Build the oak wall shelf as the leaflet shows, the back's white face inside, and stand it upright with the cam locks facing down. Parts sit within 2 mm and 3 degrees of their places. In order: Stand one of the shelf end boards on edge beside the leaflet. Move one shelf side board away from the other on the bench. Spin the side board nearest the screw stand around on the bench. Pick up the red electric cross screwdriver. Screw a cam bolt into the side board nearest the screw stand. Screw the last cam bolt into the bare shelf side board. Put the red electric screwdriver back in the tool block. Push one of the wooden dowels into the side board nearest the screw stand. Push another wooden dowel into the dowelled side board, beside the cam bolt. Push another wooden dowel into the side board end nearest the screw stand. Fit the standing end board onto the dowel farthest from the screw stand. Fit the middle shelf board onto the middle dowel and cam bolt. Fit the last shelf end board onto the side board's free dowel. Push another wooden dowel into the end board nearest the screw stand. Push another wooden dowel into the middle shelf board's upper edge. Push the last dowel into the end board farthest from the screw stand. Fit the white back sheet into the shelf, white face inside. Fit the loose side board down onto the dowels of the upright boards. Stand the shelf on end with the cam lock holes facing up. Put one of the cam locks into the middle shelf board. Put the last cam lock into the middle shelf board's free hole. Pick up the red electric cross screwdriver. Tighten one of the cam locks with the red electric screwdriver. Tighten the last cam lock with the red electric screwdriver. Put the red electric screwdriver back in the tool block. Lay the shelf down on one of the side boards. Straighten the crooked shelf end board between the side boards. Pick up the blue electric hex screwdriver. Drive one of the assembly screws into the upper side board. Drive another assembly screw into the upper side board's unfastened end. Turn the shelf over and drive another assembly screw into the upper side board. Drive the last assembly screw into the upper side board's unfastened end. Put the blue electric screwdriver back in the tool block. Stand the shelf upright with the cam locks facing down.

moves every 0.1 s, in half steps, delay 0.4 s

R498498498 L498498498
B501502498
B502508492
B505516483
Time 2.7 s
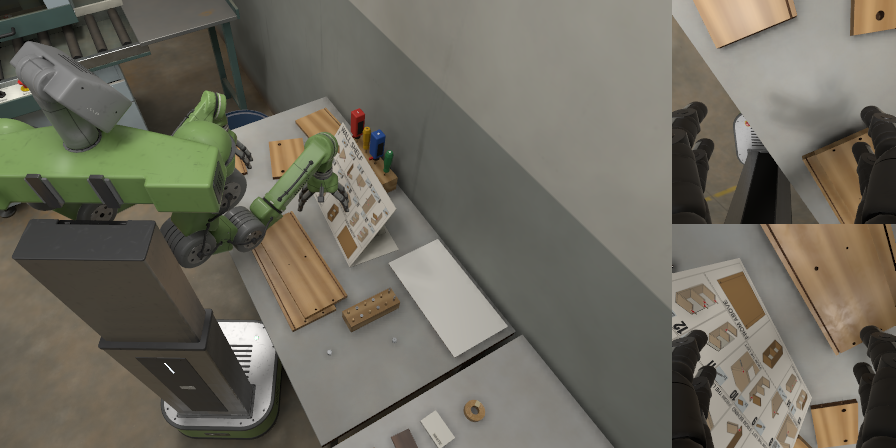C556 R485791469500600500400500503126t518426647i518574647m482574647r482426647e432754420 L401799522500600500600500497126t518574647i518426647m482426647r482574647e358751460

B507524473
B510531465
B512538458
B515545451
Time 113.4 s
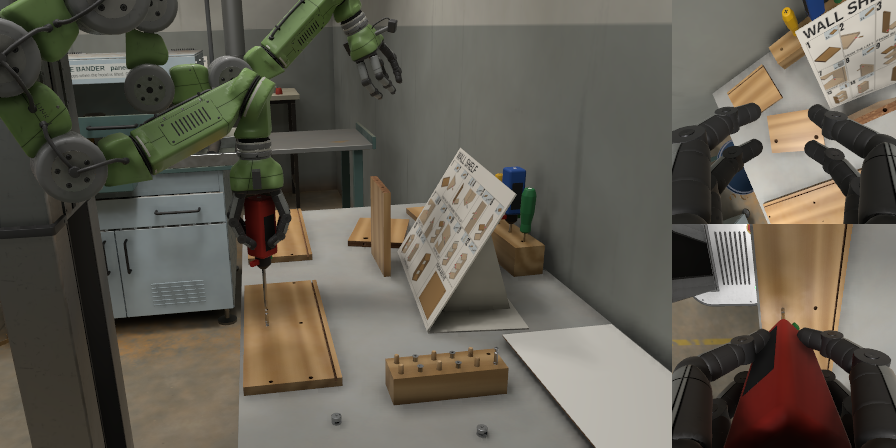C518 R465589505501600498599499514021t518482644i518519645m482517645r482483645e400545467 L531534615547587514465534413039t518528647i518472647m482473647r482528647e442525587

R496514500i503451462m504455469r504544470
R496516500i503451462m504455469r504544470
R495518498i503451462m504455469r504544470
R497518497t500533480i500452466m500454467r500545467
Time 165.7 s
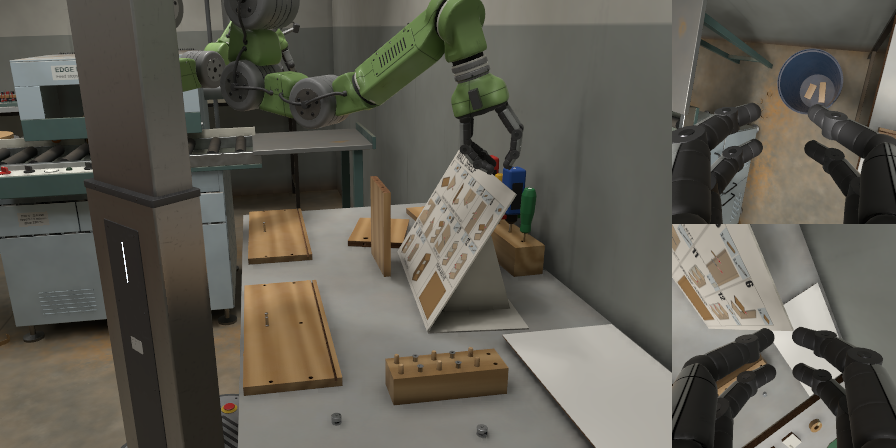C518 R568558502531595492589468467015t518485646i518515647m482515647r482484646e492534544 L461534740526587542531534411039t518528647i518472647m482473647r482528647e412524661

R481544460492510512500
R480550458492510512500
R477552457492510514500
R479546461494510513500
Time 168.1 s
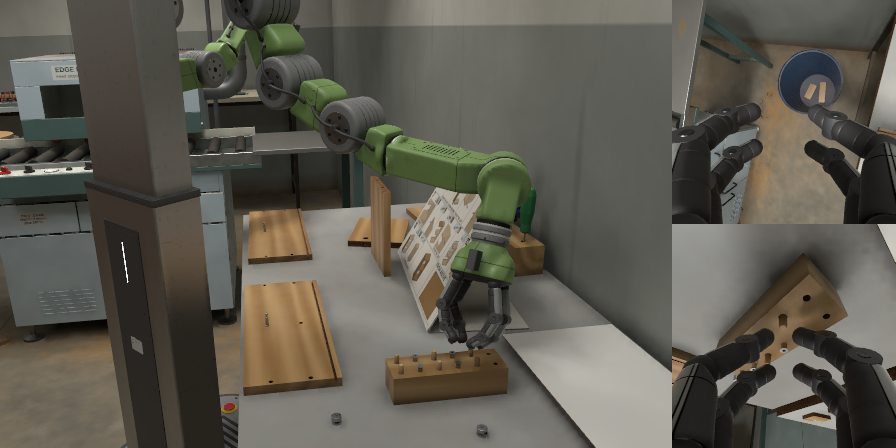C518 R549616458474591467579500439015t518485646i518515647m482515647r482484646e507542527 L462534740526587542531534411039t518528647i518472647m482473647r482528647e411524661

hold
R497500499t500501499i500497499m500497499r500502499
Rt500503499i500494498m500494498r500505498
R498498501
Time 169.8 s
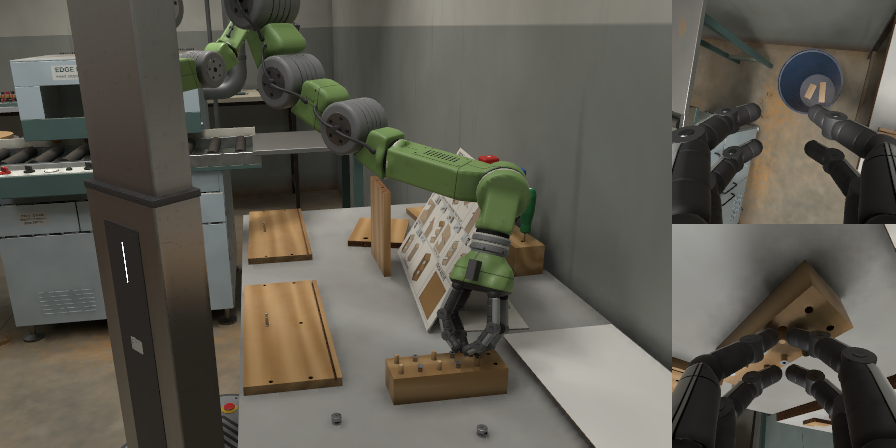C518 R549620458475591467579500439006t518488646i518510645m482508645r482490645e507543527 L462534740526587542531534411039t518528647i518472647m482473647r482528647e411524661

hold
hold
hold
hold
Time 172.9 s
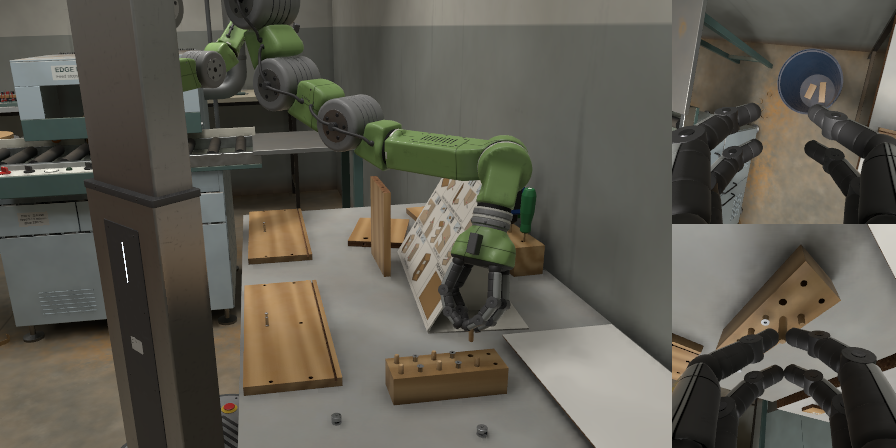C518 R549609458475591467579500439005t518489646i518509645m482507645r482492645e506541528 L462534740526587542531534411039t518528647i518472647m482473647r482528647e411524661

B497550500
R489488506 B496558500
B496562500
B496562500
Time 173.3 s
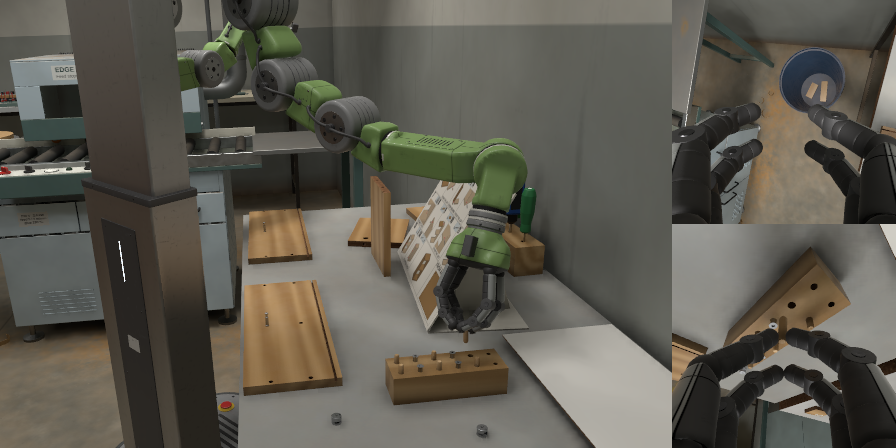C518 R546611461474591467579500439005t518489646i518509645m482507645r482492645e502542531 L459533742526587542530534411039t518528647i518472647m482473647r482528647e407524664

B496558500
R504504494500500500500 B496552500
B497542501
B498530501
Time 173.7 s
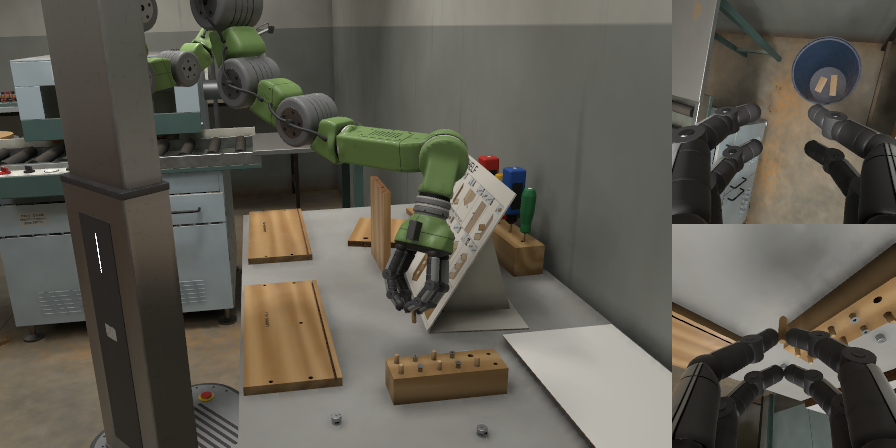C518 R525609477475591466579499439005t518489646i518509645m482507645r482492645e483542547 L438534759526587542531533411039t518528647i518472647m482473647r482528647e388524679

B499517500
hold
hold
hold
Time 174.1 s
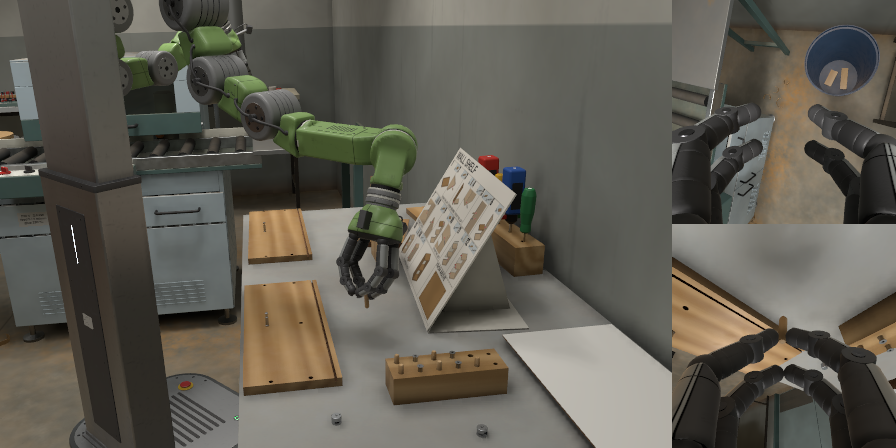C518 R508609491475591466579499439005t518489646i518509645m482507645r482492645e465541560 L420534773526587542531533411039t518528647i518472647m482473647r482528647e371524693

hold
hold
hold
hold
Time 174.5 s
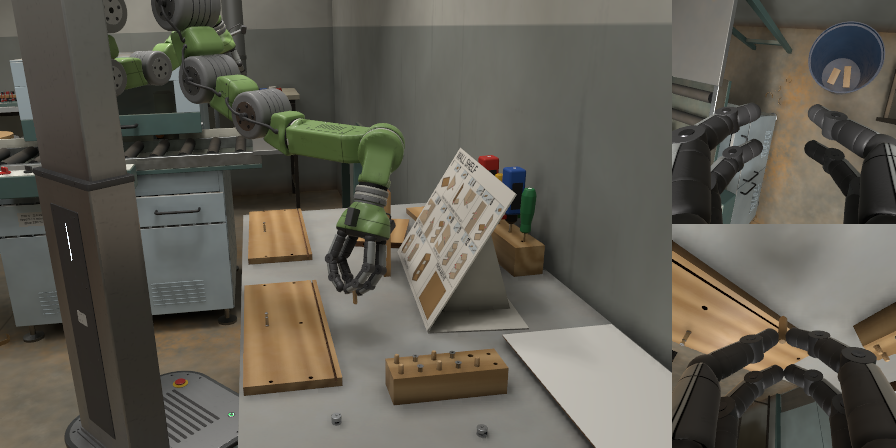C518 R505609493475591466579499439005t518489646i518509645m482507645r482492645e462541563 L417534775526587542531533411039t518528647i518472647m482473647r482528647e367524696

hold
hold
R487504522500490500500
R473506547501482502500
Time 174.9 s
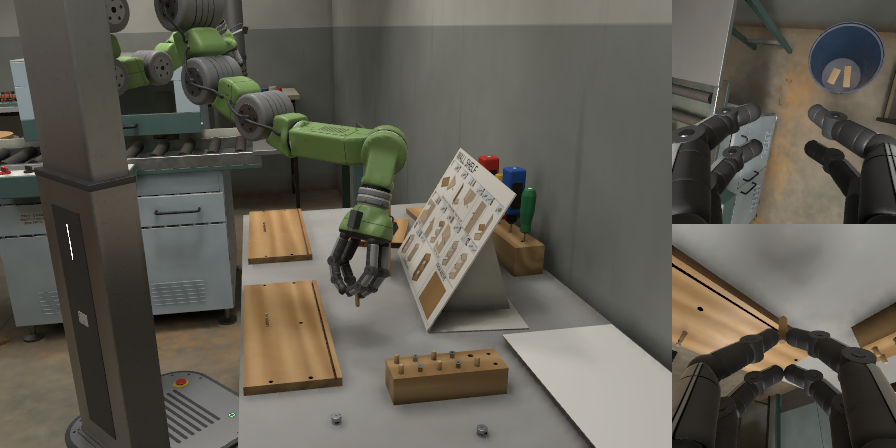C518 R505609493475591466579499439005t518489646i518509645m482507645r482492645e462542563 L417534775526587542531534411039t518528647i518472647m482473647r482528647e367524696

R468506551501482502500 L493500503
R473502542500484500500
R478504538500486500500
R479506536500486500500
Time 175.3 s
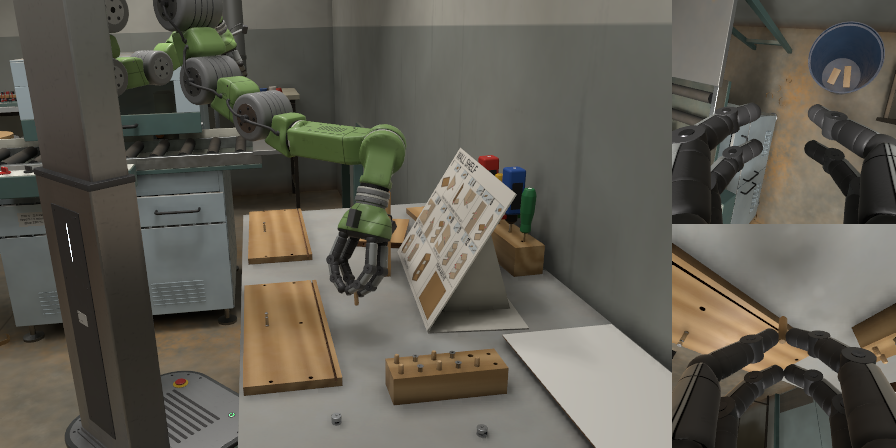C518 R504610495476591466581499441005t518489646i518509645m482507645r482492645e460543565 L418534775526587542531534411039t518528647i518472647m482473647r482528647e367524696

R478508538500484500500
R477508541500484500500
R475508542500484500500
R475506542500484500500
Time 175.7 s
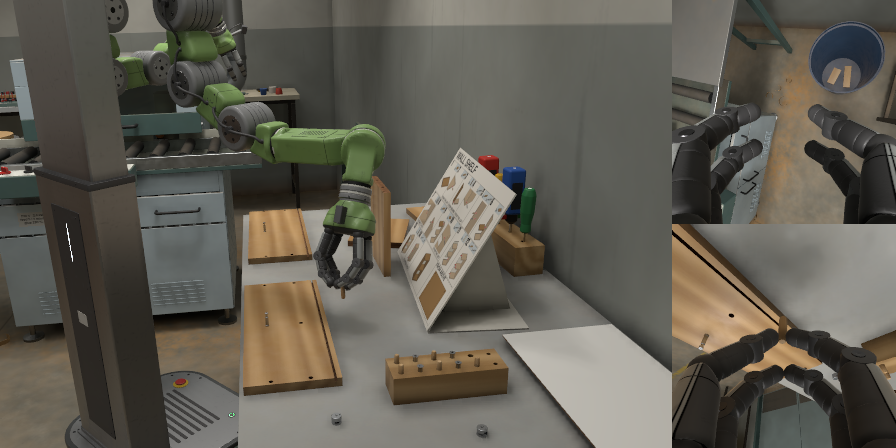C518 R499611505480591463588500452005t518489646i518509645m482507645r482492645e451549574 L417534775526587542531534411039t518528647i518472647m482473647r482528647e367524696

R475506542501484502500
R478506538500486500500
R479506536502486499500
R479506534502486499500
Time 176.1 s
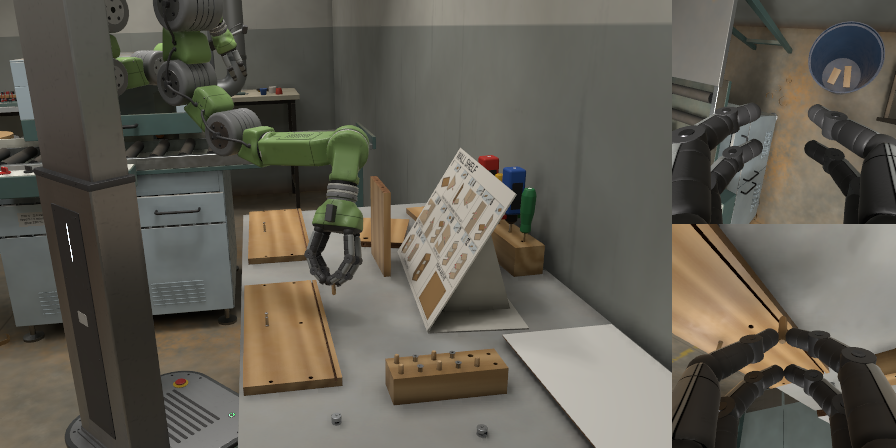C518 R495613513485591460593499463005t518489646i518509645m482507645r482492645e441553583 L417534775526587542531534411039t518528647i518472647m482473647r482528647e367524696

R479506536500486500500
R478506538500486500500
R477506541500484500500
R475508542500484500500
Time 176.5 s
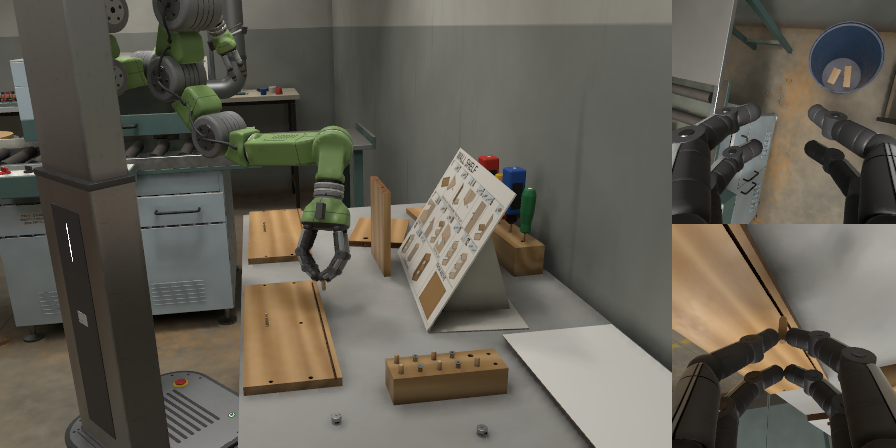C518 R490614522489591459596500473005t518489646i518509645m482507645r482492645e433556589 L417534775526587542531534411039t518528647i518472647m482473647r482528647e367524696

R477508541500484500500
R477508541501484502500
R478506538500484500500
R477506536502486499500
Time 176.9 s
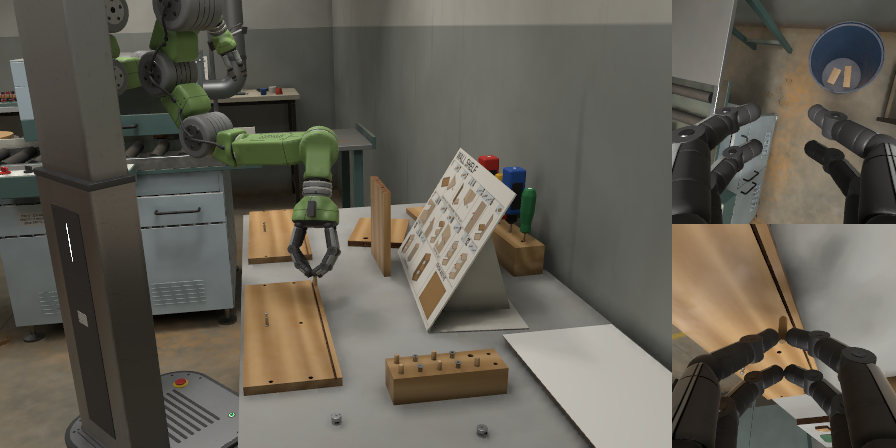C518 R486615530494591458599500484005t518489646i518509645m482507645r482492645e424556596 L417534775526587542531534411039t518528647i518472647m482473647r482528647e367524696

R479506536502486499500
R479508536500486500500
R475510542500482500500
R474510544501482502500
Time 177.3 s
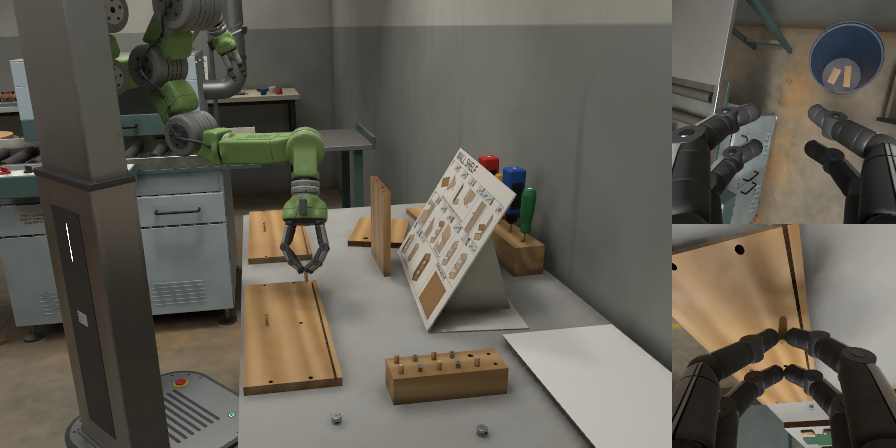C518 R481617539499590457600500496005t518489646i518509645m482507645r482492645e414556601 L417534775526587542531534411039t518528647i518472647m482473647r482528647e367524696

R482506530500488500500
R493502509
hold
R501500497503500501500
